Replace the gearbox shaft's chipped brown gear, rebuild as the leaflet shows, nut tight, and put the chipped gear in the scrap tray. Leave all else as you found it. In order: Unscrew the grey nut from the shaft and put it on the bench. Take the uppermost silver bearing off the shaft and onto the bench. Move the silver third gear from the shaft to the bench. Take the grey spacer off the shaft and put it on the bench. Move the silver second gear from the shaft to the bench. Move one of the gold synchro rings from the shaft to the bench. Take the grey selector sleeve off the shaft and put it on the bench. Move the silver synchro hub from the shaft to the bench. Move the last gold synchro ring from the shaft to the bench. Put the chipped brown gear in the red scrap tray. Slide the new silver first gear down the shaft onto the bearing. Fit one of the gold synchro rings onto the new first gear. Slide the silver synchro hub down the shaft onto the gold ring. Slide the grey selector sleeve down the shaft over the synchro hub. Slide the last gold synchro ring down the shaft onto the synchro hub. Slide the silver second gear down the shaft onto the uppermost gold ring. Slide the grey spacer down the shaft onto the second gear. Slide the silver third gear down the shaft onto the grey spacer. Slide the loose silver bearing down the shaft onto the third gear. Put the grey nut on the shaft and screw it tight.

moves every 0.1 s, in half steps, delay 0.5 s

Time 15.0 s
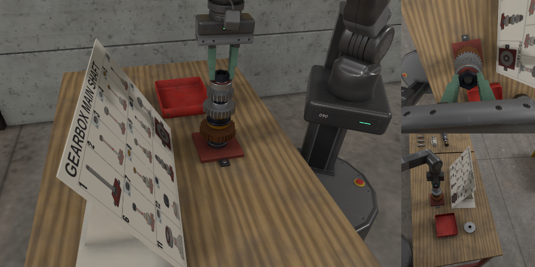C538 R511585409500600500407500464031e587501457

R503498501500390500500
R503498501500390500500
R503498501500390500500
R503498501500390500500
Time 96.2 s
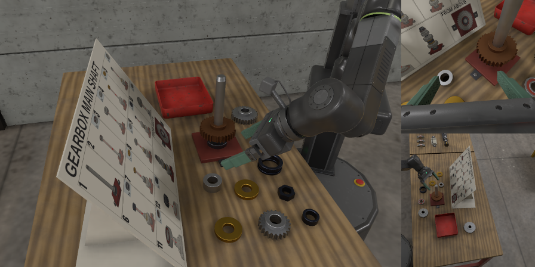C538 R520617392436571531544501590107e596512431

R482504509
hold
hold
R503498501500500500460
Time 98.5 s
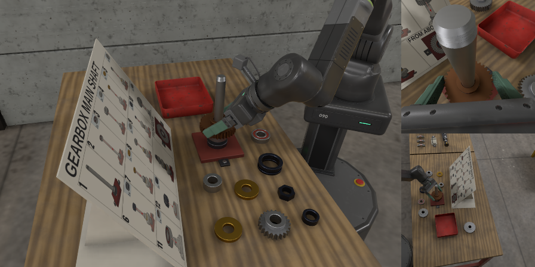C538 R509614411437572531544500590088e591507441

R501416502
R500422504
R493434523
R481450545
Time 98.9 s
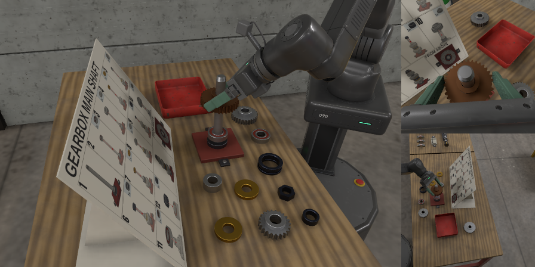C538 R509595411437571531544500590088e597501449

R471478570
R467502584
R470526585
R479544579
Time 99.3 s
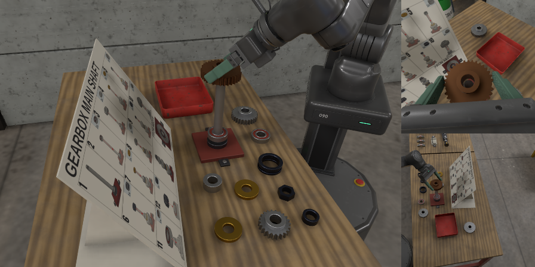C538 R509578411437571531544500590088e601497456

R486560572
R492568566
R492572564500498500500
R494572563
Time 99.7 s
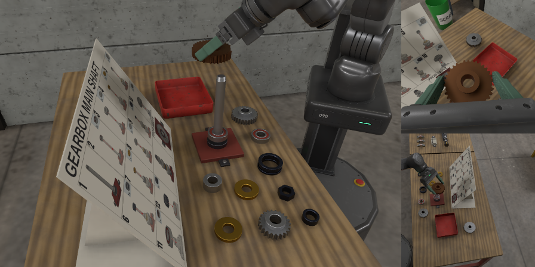C538 R502576427437571531544500590088e600495464

R496572561
R495568557
R498552546
R501536532
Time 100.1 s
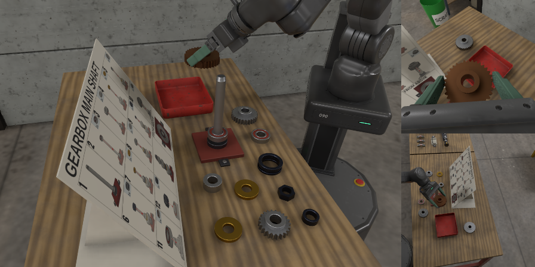C538 R498590443437571531544500590088e595495466

R503516517
hold
hold
hold
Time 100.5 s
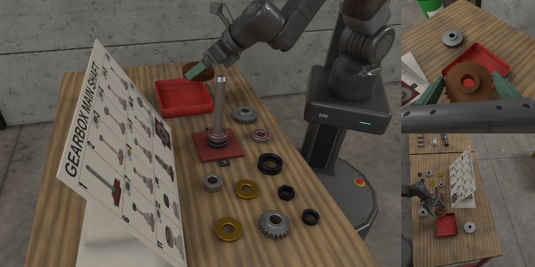C538 R496606455437571530543500590088e587498467

hold
R479508511501500502500
R456522520
R448546526
R457562522
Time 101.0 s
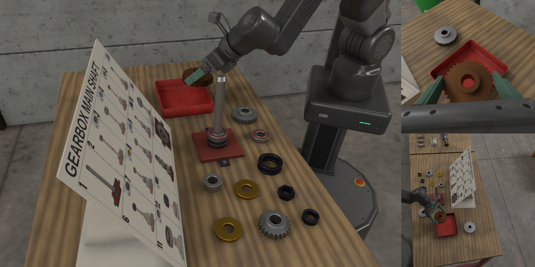C538 R496610458437571530543500590088e585499468

R475568513
R496558505
R506538501
R506524501500500500513
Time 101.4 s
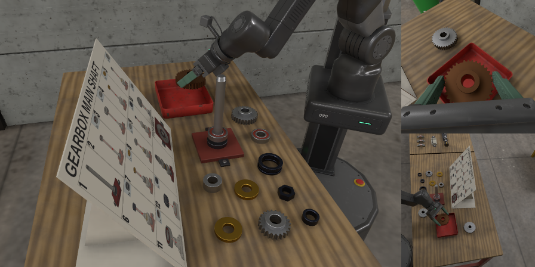C538 R488616462437571531543500590088e576503467

R501510502
hold
hold
R503500501
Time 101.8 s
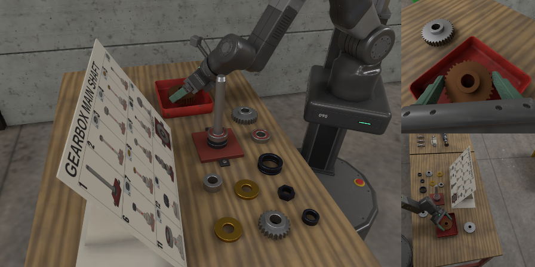C538 R484630464436571531543500590088e565511466

hold
hold
hold
hold
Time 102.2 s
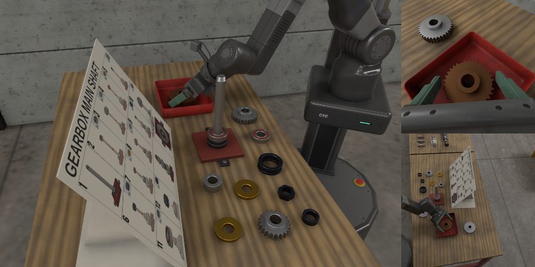C538 R484631464436571531543500590101e564512466

R503474501
R498448501
R482432497
R462434493500500500506
R438452487
R418474485
R408486484
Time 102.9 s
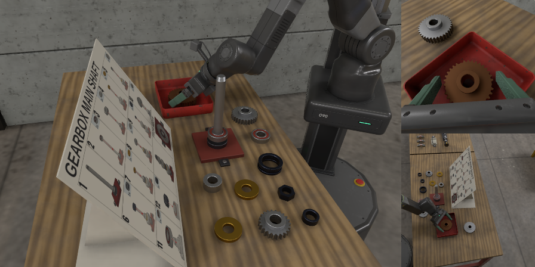C538 R484628464436571531543500590101e567509467

R408490484501502502500
R415504489
R424520495
R446528503
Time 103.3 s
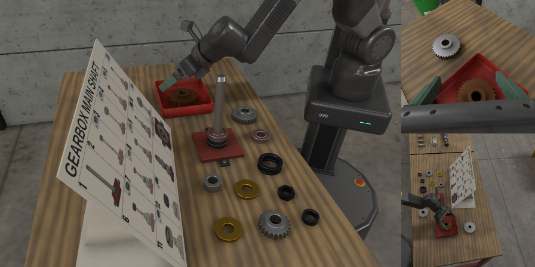C538 R473616462437571530543500590101e567509466

R469528507
R489516505
hold
R503498501
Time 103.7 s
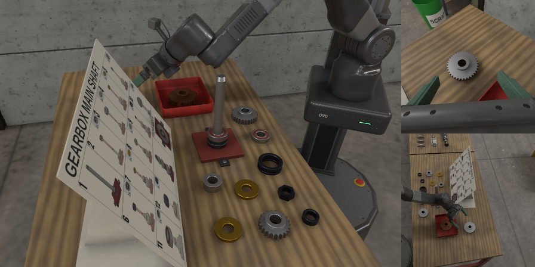C538 R454616459437571531544499590107e556519463

hold
R499502503
R491516508
R480532513
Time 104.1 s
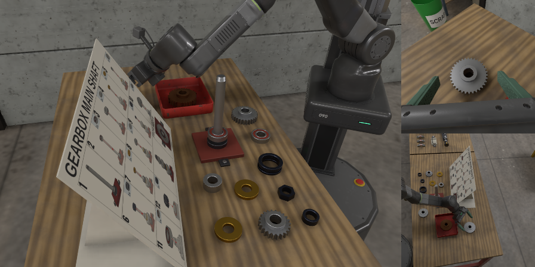C538 R447622460437571531544500590107e552523462

R475538516
R478534514
R485524510
R492516505
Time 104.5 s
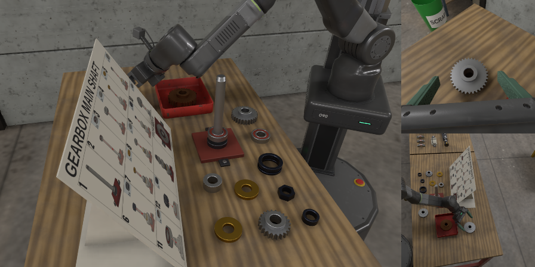C538 R447622460437571531544500590107e551525462

hold
hold
R503496501498500501460
R503498501498500501460
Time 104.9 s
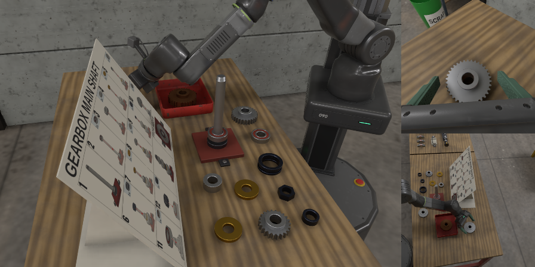C538 R441630463437571531544500590107e545531463

R501498502500500500460
hold
hold
R503498501
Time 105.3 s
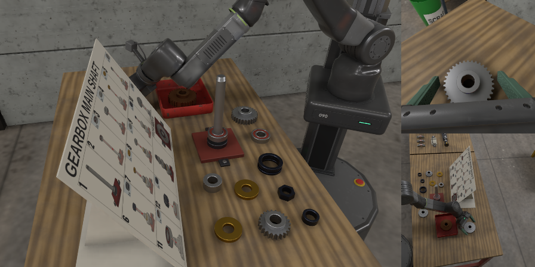C538 R440632464437571531544500590107e545532463

hold
hold
R503498501500500500460
R503498501500500500490
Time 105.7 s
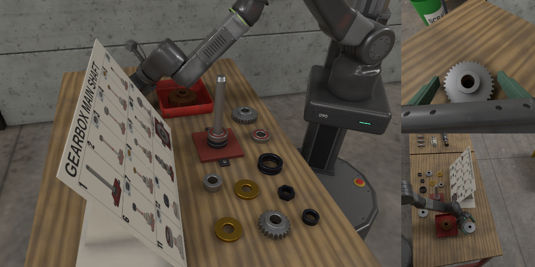C538 R440632464437571531544500590107e545532463

R503498501500500500490
R503498501500500500490
hold
hold
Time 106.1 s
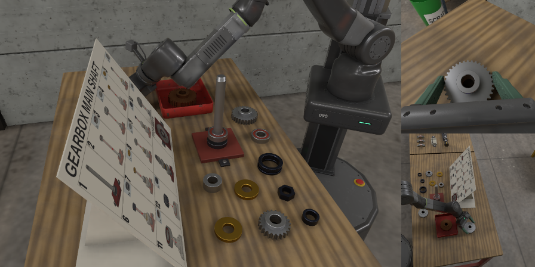C538 R440632464437571531544500590089e545532463

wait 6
R504468500
R510436496
R524408482
R545400470
R561412455
R572428448
R576436444
R577436442
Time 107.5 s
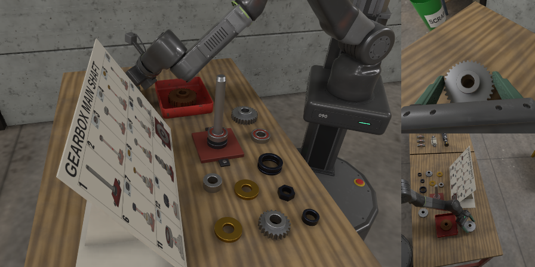C538 R443622462437571531544500590089e550525463

R578438444
R577438445
R578438444
R577436442
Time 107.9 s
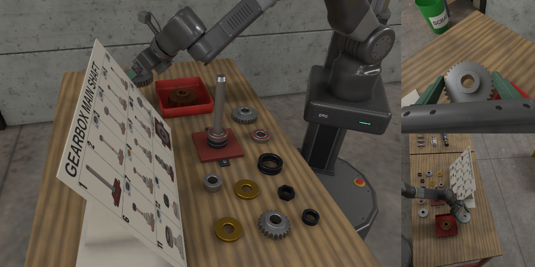C538 R457606451437571531544500590089e565513460

R578438444
R578438444
R579444441
R582452439
